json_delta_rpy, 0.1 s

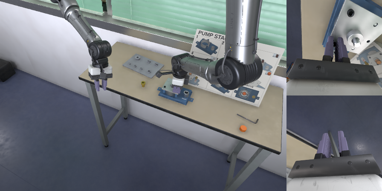R 254 -128 150, 31 16 -94, 89 -40 22, 20. L -37 107 69, 0 0 -100, -90 -43 0, 9. Base. Camera 624 460 798, -51 -45 -73, -66 75 0

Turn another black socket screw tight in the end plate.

{"left": {"rotation": {"roll": 0.0, "pitch": -0.1, "yaw": -6.3}, "grip": 0.00}}
